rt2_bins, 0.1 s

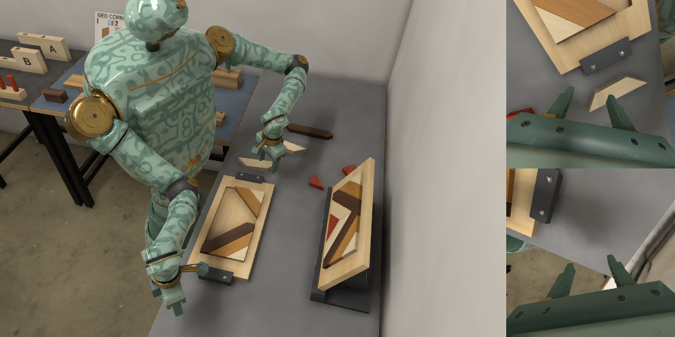R 426 -362 95, -1 0 -100, 89 -45 -1, 60. L 300 207 68, -9 0 -100, -97 24 9, 60. Base. Camera 867 -592 1063, -43 54 -72, 78 62 0

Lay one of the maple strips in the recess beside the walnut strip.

0 128 128 128 128 128 128 115 125 140 128 128 126 166 115 128 128 128
